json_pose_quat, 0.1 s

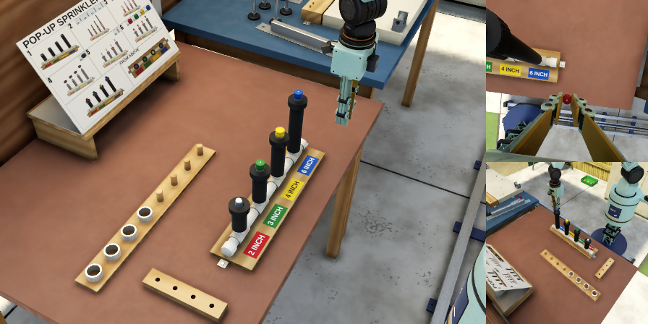R 569 -369 136, 0 -2 -100, 0 -100 2, 21. Camera 252 834 1109, 34 -64 -69, -88 -47 0
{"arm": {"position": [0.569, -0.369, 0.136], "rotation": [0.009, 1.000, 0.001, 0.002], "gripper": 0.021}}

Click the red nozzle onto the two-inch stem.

{"arm": {"position": [0.578, -0.321, 0.158], "rotation": [-0.001, 1.000, 0.001, 0.001], "gripper": 0.012}}
